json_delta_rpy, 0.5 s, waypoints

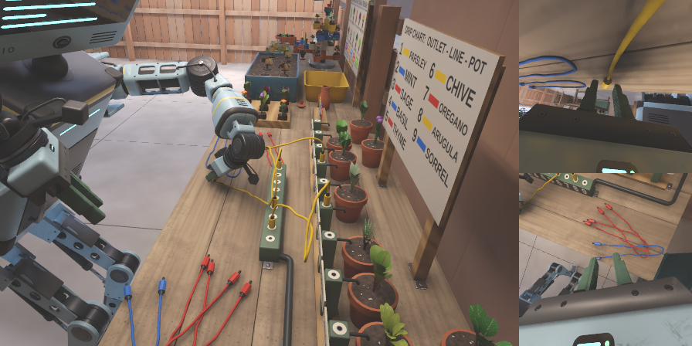R 402 -344 1066, 39 25 -89, 55 -83 1, 27. L 454 174 824, -58 39 -71, -55 -83 -1, 27. Base. Camera 691 -724 1370, -9 86 -50, 99 11 2

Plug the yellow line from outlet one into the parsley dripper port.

{"right": {"position": {"x": 0.0, "y": -0.5, "z": -0.5}}, "left": {"position": {"x": -2.3, "y": 1.0, "z": -12.1}, "rotation": {"roll": 0.0, "pitch": 0.0, "yaw": 0.3}, "grip": 0.00}, "base": {"forward": 0.0, "left": 0.1, "turn_left": 0.0}}
